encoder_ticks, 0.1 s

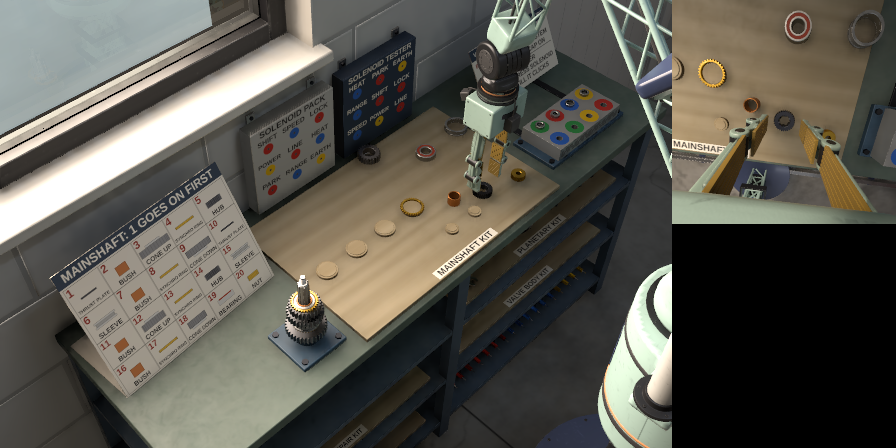R joints 12 41 125 3 14 -15, 631 -121 76, 0 2 -100, 0 -100 -2, 64. Torso joints 153. Camera -238 1136 1531, 50 -45 -74, -68 -73 -2
2182,2516,3473,2085,2208,1877,64,153

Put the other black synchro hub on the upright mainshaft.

2179,2518,3478,2047,2195,1918,64,153
